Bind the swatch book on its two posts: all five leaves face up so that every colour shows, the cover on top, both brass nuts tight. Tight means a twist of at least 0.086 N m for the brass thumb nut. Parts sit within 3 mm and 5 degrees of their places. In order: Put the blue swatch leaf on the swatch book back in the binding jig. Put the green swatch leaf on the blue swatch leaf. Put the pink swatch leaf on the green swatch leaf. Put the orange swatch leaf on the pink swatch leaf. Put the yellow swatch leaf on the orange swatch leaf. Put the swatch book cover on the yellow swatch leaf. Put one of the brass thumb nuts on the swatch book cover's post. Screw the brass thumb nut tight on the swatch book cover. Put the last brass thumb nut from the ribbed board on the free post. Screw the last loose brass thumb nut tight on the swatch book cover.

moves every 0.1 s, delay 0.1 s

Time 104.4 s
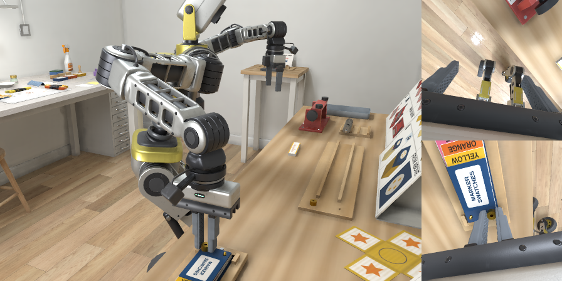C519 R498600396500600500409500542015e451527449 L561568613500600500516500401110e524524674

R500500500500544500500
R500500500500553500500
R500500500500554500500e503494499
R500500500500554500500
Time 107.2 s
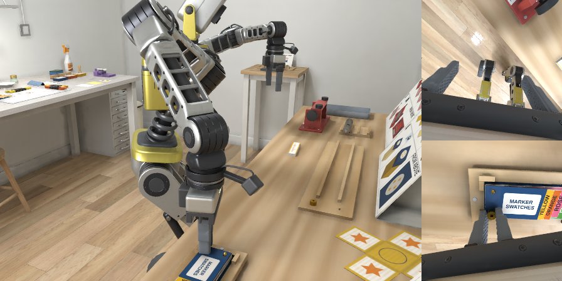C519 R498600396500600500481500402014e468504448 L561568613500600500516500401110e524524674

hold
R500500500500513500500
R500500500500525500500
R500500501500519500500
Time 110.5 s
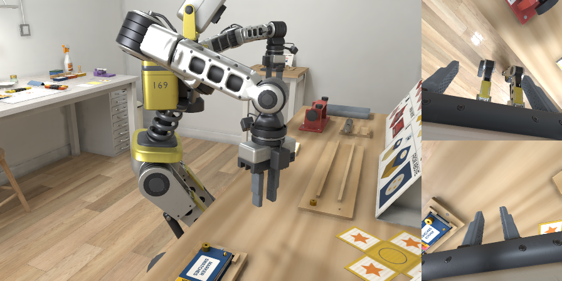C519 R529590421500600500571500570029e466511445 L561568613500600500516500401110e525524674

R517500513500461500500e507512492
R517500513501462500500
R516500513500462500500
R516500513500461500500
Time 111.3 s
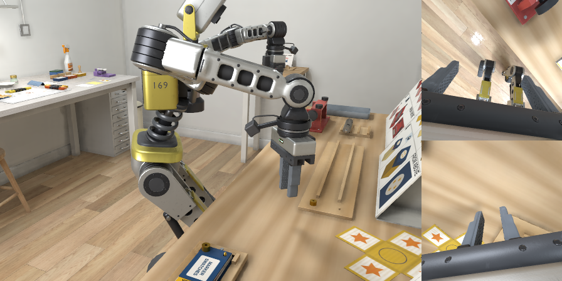C519 R543590433500600499462500592029e474518439 L561568613500600500516500401110e524524674

R516501513500461500500
R516501513500462500500
R517502513501462500500
R516503513501461500500
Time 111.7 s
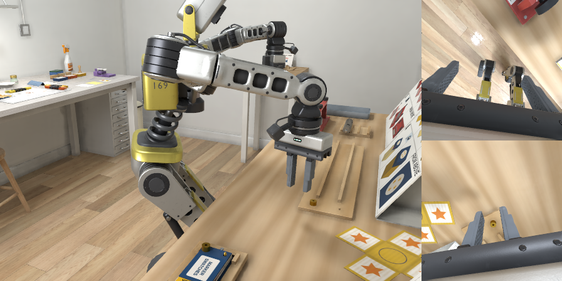C519 R550590439500600500417500555029e480522437 L561568613500600500516500401110e524524674

R516503512500461500500
R516504512499462500500e516511495
R515507512500462500500e515513495
R513510511500464500500e516508497
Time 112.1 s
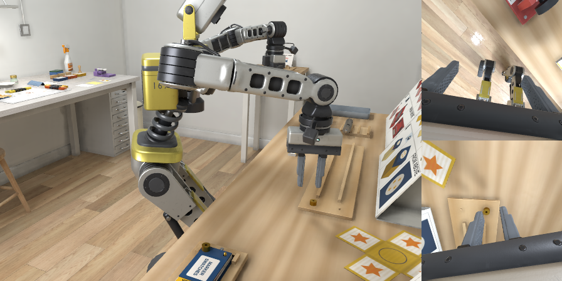C519 R557592444500600500400500500029e488526435 L561568613500600500516500401110e525524674

R508513506500475500500e510505498
R503514502500488500500e505503499
R501509501
R500504500500499500500
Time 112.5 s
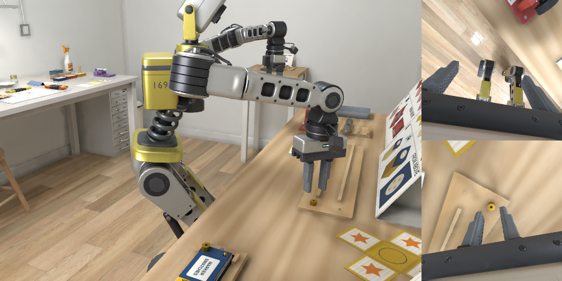C519 R560597446500600500405500468029e491528434 L561568613500600500516500401110e524524674

hold
R500499500
R500501500
R500507500
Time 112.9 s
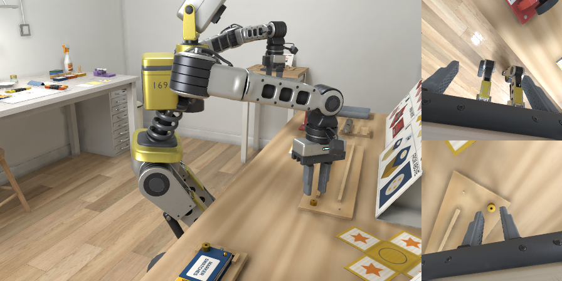C519 R560598447500600500405500468029e491528434 L561568613500600500516500401110e524524674

R501514500
R501515500
R500513500
R500508500
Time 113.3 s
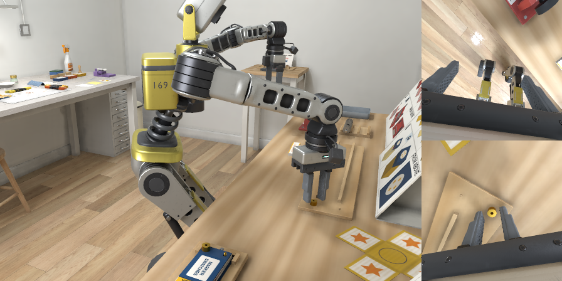C519 R561604447500600500405500468029e493528434 L561568613500600500516500401110e524524674

hold
R500501500
R500500500500500500479
hold
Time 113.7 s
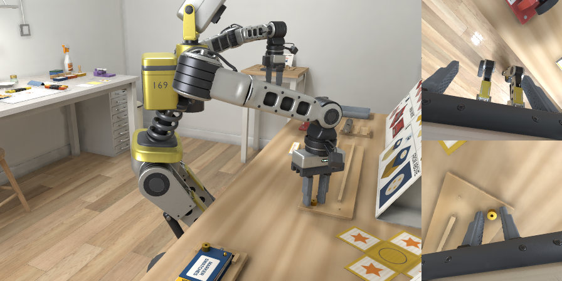C519 R561604446500600500405500468027e493528434 L561568613500600500516500401110e524524674

hold
hold
R500499500
R500493500
R500487500
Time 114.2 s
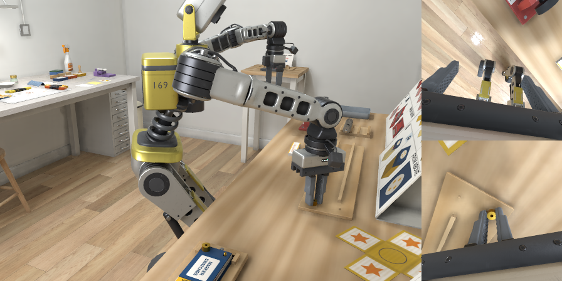C519 R561603446500600500405500468015e492528434 L561568613500600500516500401110e524524674

R500484500
R500485500
R500491500
hold
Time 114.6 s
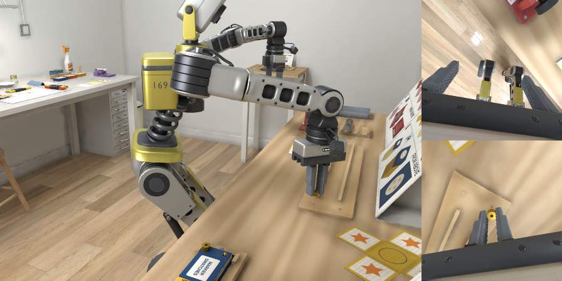C519 R561597447500600500405500468015e491527434 L561568613500600500516500401110e524524674

hold
hold
R498491498
R494483494
R485483484500499500500
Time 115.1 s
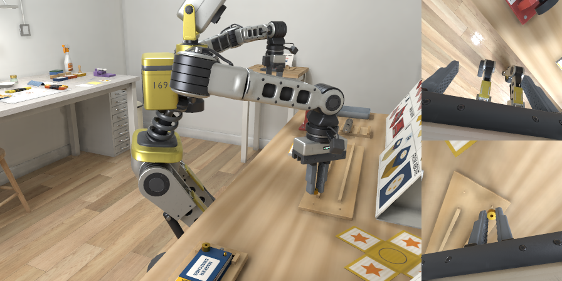C519 R560595446500600500405500468015e489526434 L561568613500600500516500401110e525524674

R475487474e471490506
R468492466500498500500e466491508
R464496463500498500500
R463499462500498500500
